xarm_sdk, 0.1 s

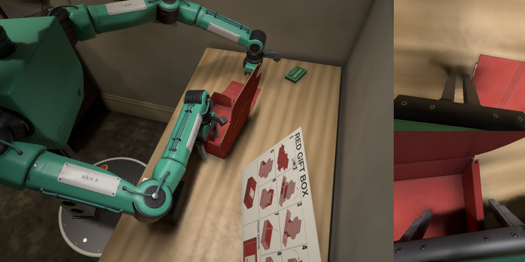R 577 5 25, 18 -23 -96, -39 -91 14, 108. L 767 361 12, 0 0 -100, -41 -91 0, 14. Base. Camera 618 -582 905, -9 59 -80, 100 3 -8
right.set_servo_cartesian([577.3, 5.0, 24.7, 171.4, -14.4, -21.3])
right.set_gripper_position(837)
left.set_servo_cartesian([767.1, 360.8, 12.1, 179.8, -0.1, -24.3])
left.set_gripper_position(111)
base.move(0.0, 0.0, 0.0)

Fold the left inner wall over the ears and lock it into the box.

right.set_servo_cartesian([576.1, 3.3, 10.5, 168.5, -14.0, -20.3])
right.set_gripper_position(850)
left.set_servo_cartesian([770.9, 354.0, 10.7, 179.7, 0.0, -25.3])
left.set_gripper_position(112)
base.move(0.1, 0.0, 0.0)
